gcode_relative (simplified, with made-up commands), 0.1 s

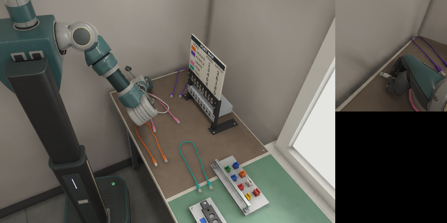R 374 -359 840, 42 35 -84, 61 -79 -2, 7, tips 17 31 107, 18 63 108, 6 43 74, -9 40 66, -21 39 60. Base. Camera -835 -306 1908, 67 -12 -73, -18 -98 0

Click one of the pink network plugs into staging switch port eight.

G91 G1 X1.5 Y1.6 Z-1.4 A0.0 B0.0 C0.0 S7.2
